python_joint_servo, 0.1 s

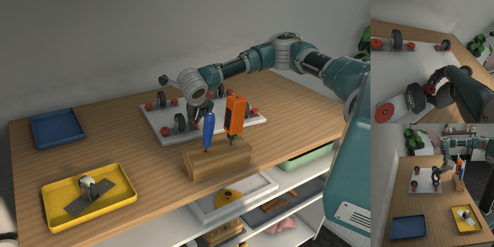R joints 89 41 -101 102 60 -106 143, 551 -210 41, 10 1 -100, 15 -99 0, 25, tips 12 28 124, 25 67 125, 7 69 125, -10 40 60, -21 40 54. Torso joints 605. Base. Camera 129 501 557, 46 -71 -54, -83 -55 3
arm.servo_j([1.554, 0.719, -1.759, 1.776, 1.051, -1.846, 2.502])
arm.gripper.move(0.025)
arm.move_thumb(0.012, 0.028, 0.124)
arm.move_index(0.025, 0.067, 0.125)
arm.move_middle(0.007, 0.069, 0.125)
arm.move_ring(-0.010, 0.040, 0.060)
arm.move_little(-0.021, 0.040, 0.054)
torso.move(0.605)
base.move(0.000, 0.000, 0.000)

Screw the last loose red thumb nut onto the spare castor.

arm.servo_j([1.578, 0.854, -1.799, 1.930, 0.897, -1.620, 2.153])
arm.gripper.move(0.027)
arm.move_thumb(0.013, 0.027, 0.123)
arm.move_index(0.025, 0.069, 0.125)
arm.move_middle(0.008, 0.071, 0.125)
arm.move_ring(-0.010, 0.041, 0.059)
arm.move_little(-0.021, 0.039, 0.053)
